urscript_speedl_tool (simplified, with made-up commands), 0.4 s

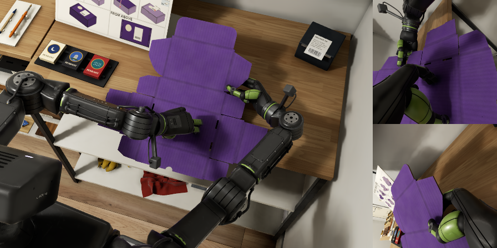R 135 984 687, -96 5 27, 27 33 91, 13, tips 17 40 119, 23 70 124, 6 66 123, -10 40 62, -21 40 56. L -8 1045 562, 1 94 33, -97 9 -23, 73, tips 15 -2 124, 23 -87 126, 6 -92 125, -10 -40 66, -21 -39 59. Base. Camera 1068, 1 87 49, 100 -1 0

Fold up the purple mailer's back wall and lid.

right: speedl(in_tool([-0.014, -0.011, -0.001, 0.00, -0.08, -0.27]), a=5)
right: rq_move(158)
right: set_thumb([-0.002, -0.028, 0.007])
right: set_index([0.001, 0.012, 0.003])
right: set_middle([0.000, 0.010, 0.004])
right: set_ring([0.000, 0.001, 0.010])
right: set_little([-0.001, -0.001, 0.005])
left: speedl(in_tool([-0.010, -0.003, -0.007, -0.19, -0.23, 0.34]), a=5)
left: rq_move(31)
left: set_thumb([0.000, 0.007, 0.000])
left: set_index([0.003, -0.021, -0.003])
left: set_middle([0.000, -0.007, 0.000])
left: set_ring([0.000, 0.000, 0.000])
left: set_little([0.000, 0.000, 0.000])
set_base([0.000, 0.000, 0.000])
